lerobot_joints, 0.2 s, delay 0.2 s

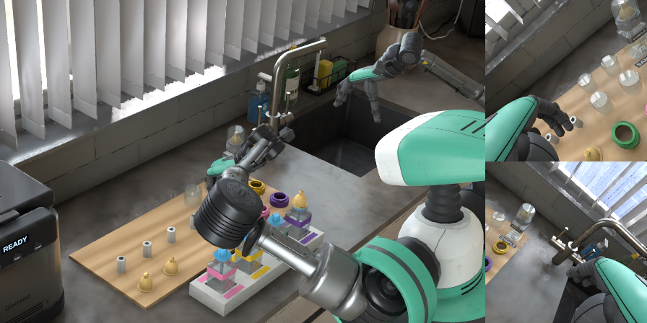R joints 137 81 -95 112 -91 87 -149, 463 -347 254, 0 0 -100, 100 0 0, 96, tips 15 -12 123, 21 106 124, 4 106 125, -13 107 122, -28 104 102. L joints 128 31 -109 105 78 -70 77, 537 43 133, 0 0 -100, -100 -1 0, 41, tips 14 -19 124, 24 -74 125, 6 -75 125, -10 -40 66, -21 -39 60. Torso joints 232. Base. Camera -423 1208 1131, 53 -67 -51, -76 -65 7
{"right_j1.pos": 136.8, "right_j2.pos": 80.8, "right_j3.pos": -94.9, "right_j4.pos": 111.7, "right_j5.pos": -91.0, "right_j6.pos": 86.8, "right_j7.pos": -149.2, "right_grip.pos": 100, "right_thumb_x.pos": 15.0, "right_thumb_y.pos": -12.0, "right_thumb_z.pos": 123.1, "right_index_x.pos": 21.1, "right_index_y.pos": 105.6, "right_index_z.pos": 124.2, "right_middle_x.pos": 4.0, "right_middle_y.pos": 106.3, "right_middle_z.pos": 125.3, "right_ring_x.pos": -12.5, "right_ring_y.pos": 106.7, "right_ring_z.pos": 121.6, "right_little_x.pos": -28.1, "right_little_y.pos": 104.4, "right_little_z.pos": 102.2, "left_j1.pos": 128.2, "left_j2.pos": 31.0, "left_j3.pos": -109.1, "left_j4.pos": 104.6, "left_j5.pos": 78.2, "left_j6.pos": -70.3, "left_j7.pos": 77.0, "left_grip.pos": 43, "left_thumb_x.pos": 14.4, "left_thumb_y.pos": -18.7, "left_thumb_z.pos": 124.1, "left_index_x.pos": 23.5, "left_index_y.pos": -74.5, "left_index_z.pos": 125.4, "left_middle_x.pos": 6.0, "left_middle_y.pos": -75.2, "left_middle_z.pos": 125.2, "left_ring_x.pos": -9.7, "left_ring_y.pos": -40.2, "left_ring_z.pos": 65.9, "left_little_x.pos": -21.4, "left_little_y.pos": -39.0, "left_little_z.pos": 59.9, "t1.pos": 231.9, "forward.pos": 0.0, "left.pos": 0.0, "turn_left.pos": 0.0}

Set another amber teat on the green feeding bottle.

{"right_j1.pos": 136.8, "right_j2.pos": 80.9, "right_j3.pos": -94.9, "right_j4.pos": 111.7, "right_j5.pos": -91.0, "right_j6.pos": 86.9, "right_j7.pos": -149.2, "right_grip.pos": 100, "right_thumb_x.pos": 14.9, "right_thumb_y.pos": -12.0, "right_thumb_z.pos": 123.1, "right_index_x.pos": 21.1, "right_index_y.pos": 105.6, "right_index_z.pos": 124.3, "right_middle_x.pos": 3.9, "right_middle_y.pos": 106.3, "right_middle_z.pos": 125.3, "right_ring_x.pos": -12.6, "right_ring_y.pos": 106.7, "right_ring_z.pos": 121.6, "right_little_x.pos": -28.2, "right_little_y.pos": 104.3, "right_little_z.pos": 102.2, "left_j1.pos": 122.8, "left_j2.pos": 32.3, "left_j3.pos": -112.3, "left_j4.pos": 105.7, "left_j5.pos": 70.7, "left_j6.pos": -66.3, "left_j7.pos": 80.0, "left_grip.pos": 43, "left_thumb_x.pos": 14.5, "left_thumb_y.pos": -18.5, "left_thumb_z.pos": 124.1, "left_index_x.pos": 23.3, "left_index_y.pos": -74.6, "left_index_z.pos": 125.4, "left_middle_x.pos": 6.0, "left_middle_y.pos": -75.3, "left_middle_z.pos": 125.1, "left_ring_x.pos": -9.7, "left_ring_y.pos": -40.3, "left_ring_z.pos": 65.9, "left_little_x.pos": -21.1, "left_little_y.pos": -39.3, "left_little_z.pos": 59.1, "t1.pos": 231.9, "forward.pos": -0.2, "left.pos": 0.0, "turn_left.pos": 0.0}
